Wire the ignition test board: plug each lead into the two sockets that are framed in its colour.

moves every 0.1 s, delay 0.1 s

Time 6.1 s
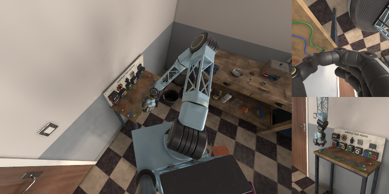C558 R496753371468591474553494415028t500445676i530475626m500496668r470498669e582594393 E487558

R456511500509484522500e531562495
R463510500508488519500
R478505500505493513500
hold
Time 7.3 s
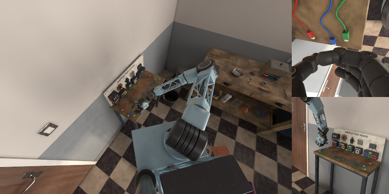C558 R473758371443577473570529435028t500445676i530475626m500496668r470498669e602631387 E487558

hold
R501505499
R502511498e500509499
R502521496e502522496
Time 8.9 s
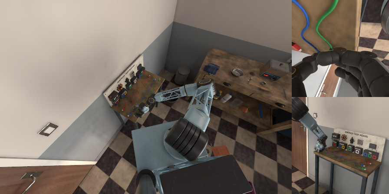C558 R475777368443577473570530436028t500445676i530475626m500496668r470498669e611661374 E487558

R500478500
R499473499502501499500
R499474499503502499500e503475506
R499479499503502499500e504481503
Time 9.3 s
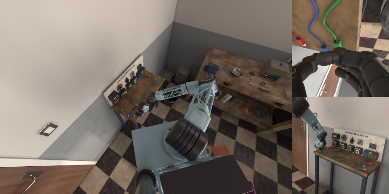C558 R475769368443578475570530435028t500445676i530475626m500496668r470498669e612653376 E487558

R500485499503502500500
hold
R500498500
hold
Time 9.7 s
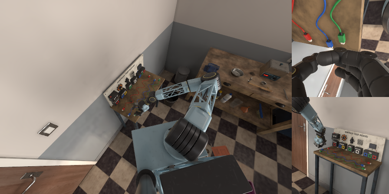C558 R475762368443580480568532435028t500445676i530475626m500496668r470498669e613648377 E487558

hold
Re495491506
Re486477515
Re478467521
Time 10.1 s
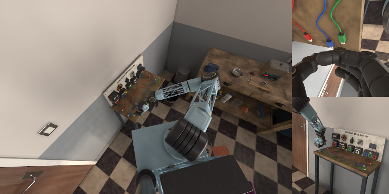C558 R475762368443580480568532435028t500445676i530475626m500496668r470498669e613647378 E487558

Re474464522
Re472465521
Re471465520
Re468469518
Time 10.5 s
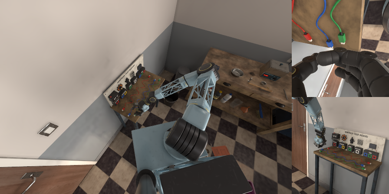C558 R475762368443580480568532435028t500445676i530475626m500496668r470498669e603633386 E487558

Re468470517
Re467471515
Re470477512
Re475481509
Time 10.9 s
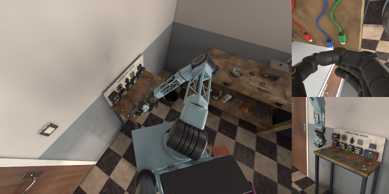C558 R475762368443580480568532435028t500445676i530475626m500496668r470498669e590621393 E487558

hold
hold
Re488492504
hold
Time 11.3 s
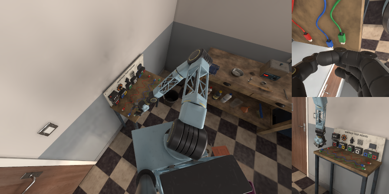C558 R475762368443580480568532435028t500445676i530475626m500496668r470498669e584616395 E487558

hold
hold
hold
hold
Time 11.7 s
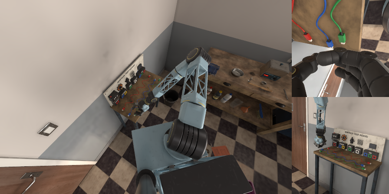C558 R475762368443580480568532435028t500445676i530475626m500496668r470498669e581613396 E487558

hold
R500500499500499497500e493496502
R500500500501499494500e486491504
R498499500501498488500e472483507
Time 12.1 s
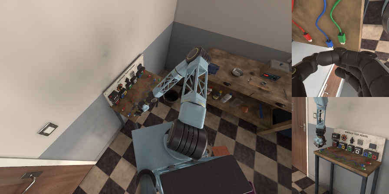C558 R475762368444580480569531435028t500445676i530475626m500496668r470498669e580613396 E487558

R498499500502497484500
R497498499502496481500e444472509
R497499500502496481500e448480507
R497499501500497487500e468490504
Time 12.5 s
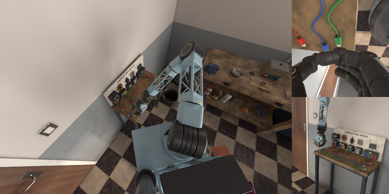C558 R475762368462590480576519438028t500445676i530475626m500496668r470498669e566605399 E487558

R500500500499498496500
R503500500497500506500
R503501500496501514500
R502501501496502516500
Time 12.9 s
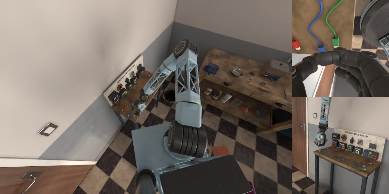C558 R475762368470593478579512440028t500445676i530475626m500496668r470498669e561604400 E487558

R503502501496502516500e570545484
R502501501497502514500
R501501500497502512500e569554473
R500500500498502509500e561554470
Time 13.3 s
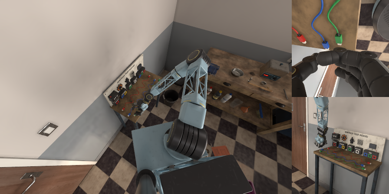C558 R475762368451583474574524437028t500445676i530475626m500496668r470498669e586619394 E487558

R501500501499501506500
R500500501
hold
hold
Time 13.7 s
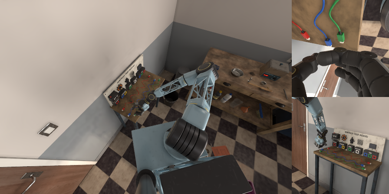C558 R475762369443578473571530436028t500445676i530475626m500496668r470498669e602635386 E487558

R501506500e501506499
R501513500500501500500e503517496
R500524500e506531492
R500530499e510542486
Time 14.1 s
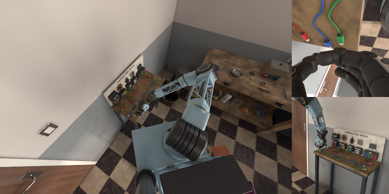C558 R475765369443578473571530436028t500445676i530475626m500496668r470498669e603637385 E487558

R500531499e514549480
R500524500500501500500e516547476
R500514501e512533481
R501507501e507517489
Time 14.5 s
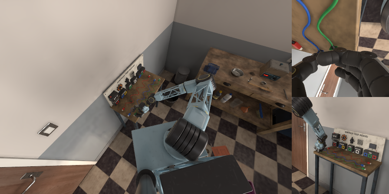C558 R475776368443577473570529435028t500445676i530475626m500496668r470498669e609656378 E487558

Re502507496
hold
hold
hold
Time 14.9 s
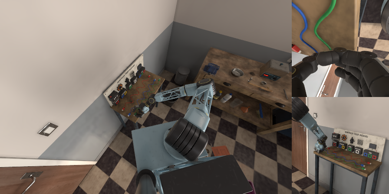C558 R475778369443578473570529435028t500445676i530475626m500496668r470498669e611661375 E487558

hold
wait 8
R500497500
R500493500
R500485500
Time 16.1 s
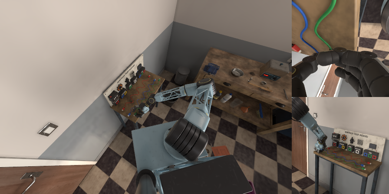C558 R475777369443578474570529435028t500445676i530475626m500496668r470498669e611660375 E487558

R500477501e505484502
R501468502501500500500e507478502
R503461504e508470503
R503455505502501500500e509464503
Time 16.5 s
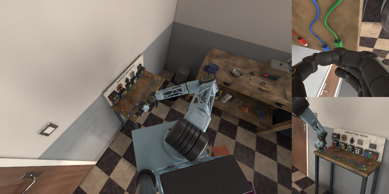C558 R475767369443578475570530435028t500445676i530475626m500496668r470498669e612654376 E487558

R504453507502501499500e510464501
R504457506502501499500
R504462505502501500500
R502473504
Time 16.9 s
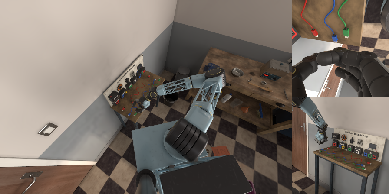C558 R477749372443580478569531435028t500445676i530475626m500496668r470498669e616639377 E487558

R501483503e503490498
R500492501e503497498
R500497500500500500500e500501499
hold
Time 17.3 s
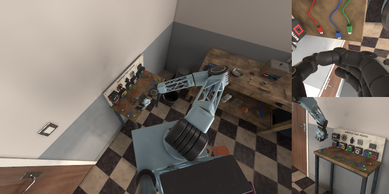C558 R478742373443579479569532435028t500445676i530475626m500496668r470498669e618632376 E487558

hold
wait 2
R499501499
R498503498e496499503
R497504496499500500500e494497505
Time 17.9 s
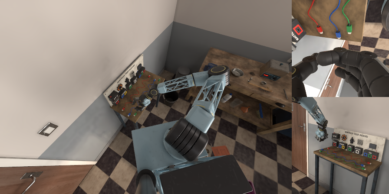C558 R477742373443579479569532435028t500445676i530475626m500496668r470498669e618632376 E487558

R497506495e493496506
R496507494499500500500e489496508
R496508493499499500500e488495509
R495509491e486495510
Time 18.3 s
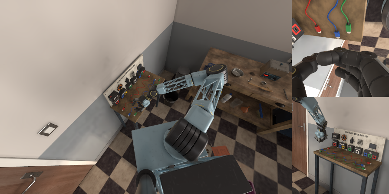C558 R476745371443579478569531434028t500445676i530475626m500496668r470498669e615631379 E487558

R495510490498500500500e483495511
R495512489498500499500e482495512
R495512489498500499500e480493513
R496514488e479490514
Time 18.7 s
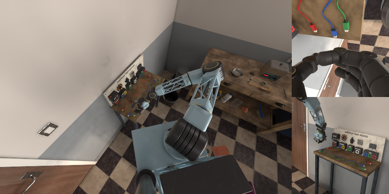C558 R474749367443579476569529434028t500445676i530475626m500496668r470498669e609629383 E487558

R496513488498500500500e477490514
R497514488e473490516
R498514489498500499500e472488516
R499515489e470488515
